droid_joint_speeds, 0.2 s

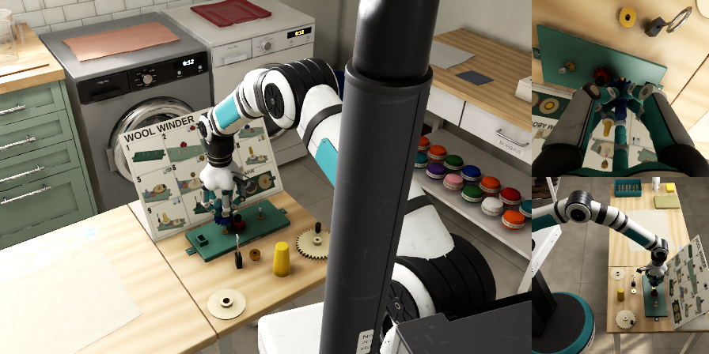R joints -14 61 69 0 50 -56, 707 159 102, 0 0 -100, 34 94 0, 18, tips 0 -16 146, 16 -5 146, 11 14 146, -10 14 146, -15 -5 147. Torso joints 759. Base. Camera -313 341 960, 77 -23 -59, -28 -96 0

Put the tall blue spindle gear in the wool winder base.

[0.00, 0.01, -0.01, 0.00, 0.00, 0.00, 0.98, 0.000, 0.000, 0.000, 0.000, 0.000, 0.000, 0.000, 0.000, 0.000, 0.000, 0.000, 0.000, 0.000, 0.000, 0.000, 0.000, 0.000, 0.000, 0.00]
